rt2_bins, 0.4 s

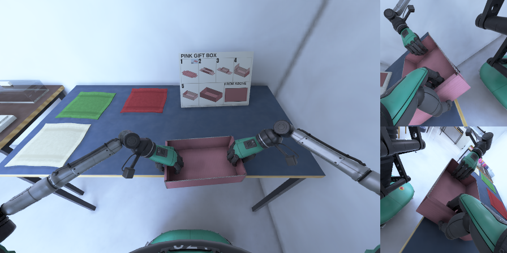R 396 -197 31, -1 5 -100, -8 100 5, 4, tips 15 39 122, 20 57 124, 4 59 123, -12 59 121, -27 60 109. L 364 81 27, -1 -3 -100, 0 100 -3, 31, tips 15 -24 124, 21 -70 125, 4 -70 125, -12 -71 121, -28 -72 109. Base. Head 0 44. Camera 110 1 576, 67 0 -74, 0 -100 0

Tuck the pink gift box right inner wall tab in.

0 128 128 128 128 128 128 255 128 128 128 128 128 128 128 128 128 128 127 127 128 127 128 129 132 162 128 128 128 203 127 129 128 128 128 128 128 128 128 128 128 128 128 128 128 128 128 128 128 128
